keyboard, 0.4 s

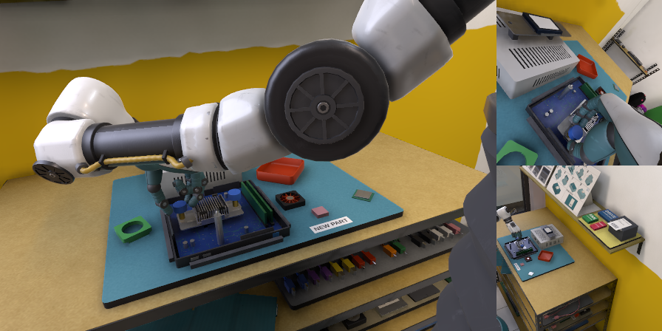R -145 286 473, 0 100 1, 78 -1 63, 28, tips 15 25 125, 24 69 126, 6 68 125, -10 40 66, -22 39 60. Base. Camera 356, -3 42 91, 100 7 0

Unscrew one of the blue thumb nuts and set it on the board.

> x10 thumb 0 6 0 index 0 -5 1 middle 0 -5 0
